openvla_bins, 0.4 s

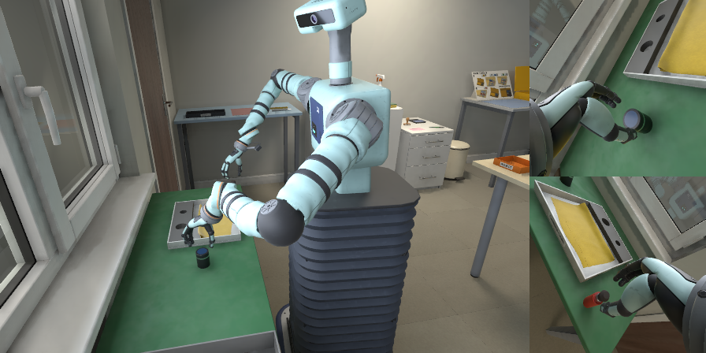R -138 -6 1383, 3 92 39, -84 24 -48, 44, tips 12 11 104, 18 67 105, 3 68 105. L -194 204 962, 3 92 39, 96 7 -26, 53, tips 13 -7 104, 18 -72 105, 3 -73 105. Base. Camera 643, -3 -92 -40

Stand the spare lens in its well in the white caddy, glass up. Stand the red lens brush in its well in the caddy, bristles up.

128 133 130 128 128 128 131 128 129 128 128 126 128 128 126 128 128 132 129 128 128 128 166 128 127 128 128 129 128 128 129 128 128 128 128
